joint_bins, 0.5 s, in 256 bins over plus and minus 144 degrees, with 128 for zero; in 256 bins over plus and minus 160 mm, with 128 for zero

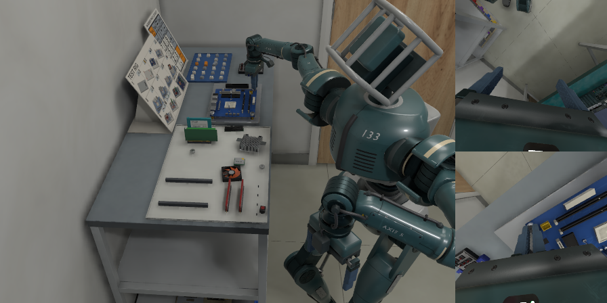R joints 96 121 -105 40 -84 81 154, -65 -800 909, 0 0 -100, 82 58 0, 7. L joints 106 58 -83 108 105 -106 53, 413 263 1114, 0 0 -100, 0 100 0, 110. Torso joints 406. Base. Camera 880 701 1916, -37 -70 -62, -87 49 -4

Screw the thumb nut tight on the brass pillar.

127 128 129 129 127 129 112 20 128 128 128 128 128 128 128 255 128 128 128 128
